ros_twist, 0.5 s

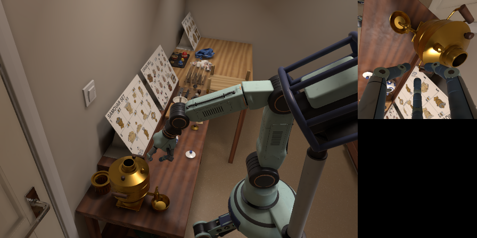R 391 -113 254, 31 -17 -93, 85 -39 35, 34, tips 0 -25 147, 22 13 147, -21 13 146. Base. Camera 474 652 1039, -17 -78 -61, -98 17 6

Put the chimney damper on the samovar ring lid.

twist: {linear: {x: -0.140, y: -0.194, z: -0.062}, angular: {x: -0.06, y: 0.13, z: -0.01}}
gripper: {position: 0.032}
thumb: {thumb_x: 0.000, thumb_y: 0.002, thumb_z: 0.000}
index: {index_x: -0.002, index_y: -0.002, index_z: 0.000}
middle: {middle_x: 0.002, middle_y: -0.002, middle_z: 0.000}
cmd_vel: {linear: {x: 0.000, y: 0.000}, angular: {z: 0.000}}
